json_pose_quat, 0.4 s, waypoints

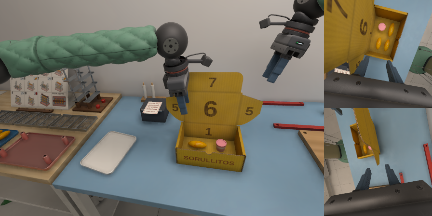R 877 -296 1071, -15 30 -94, 99 7 -13, 40. L 767 -47 1007, 10 -14 -99, -99 -8 -9, 49. Camera 304 -143 1310, 78 30 -55, 30 -95 -9
{"right": {"position": [0.877, -0.296, 1.071], "rotation": [0.159, -0.679, -0.714, -0.060], "gripper": 0.040}, "left": {"position": [0.767, -0.047, 1.007], "rotation": [0.018, 0.731, -0.678, 0.083], "gripper": 0.049}}

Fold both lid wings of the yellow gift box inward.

{"right": {"position": [0.872, -0.293, 1.063], "rotation": [0.149, -0.676, -0.719, -0.067]}, "left": {"position": [0.803, 0.033, 1.068], "rotation": [0.108, 0.727, -0.671, 0.103]}}
